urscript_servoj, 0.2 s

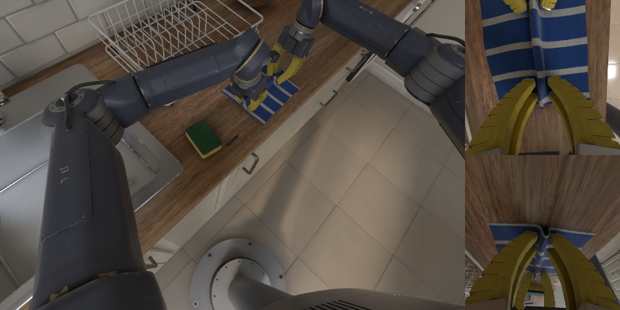R joints 77 15 -85 51 -116 104 -130, 712 -92 911, -20 23 -95, -75 -66 0, 19. L joints 66 23 -76 98 -148 96 -7, 617 17 911, 20 -23 -95, -75 -66 0, 20. Camera 176 185 1495, 40 -15 -91, -11 -99 11
servoj([1.3472, 0.2607, -1.4749, 0.8904, -2.0207, 1.8131, -2.2622]) # right
rq_move(210) # right
servoj([1.1453, 0.4058, -1.3192, 1.7084, -2.5750, 1.6811, -0.1268]) # left
rq_move(209) # left

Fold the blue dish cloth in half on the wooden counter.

servoj([1.3460, 0.2604, -1.4746, 0.8893, -2.0204, 1.8119, -2.2629]) # right
rq_move(215) # right
servoj([1.1442, 0.4057, -1.3191, 1.7078, -2.5754, 1.6797, -0.1268]) # left
rq_move(213) # left
